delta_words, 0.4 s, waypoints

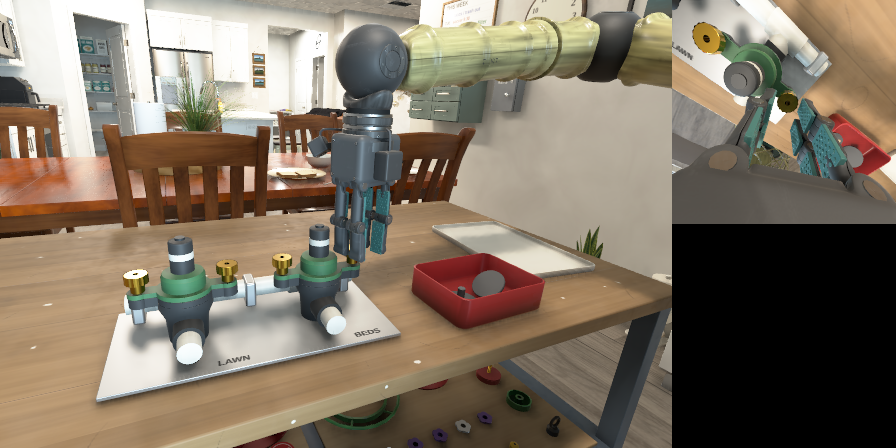R 41 185 497, 0 100 0, 71 0 70, 31. Camera 1105, 1 31 95, 100 -4 0

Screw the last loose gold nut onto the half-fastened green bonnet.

R right 4 away 11 tipnear 1 ccw 47
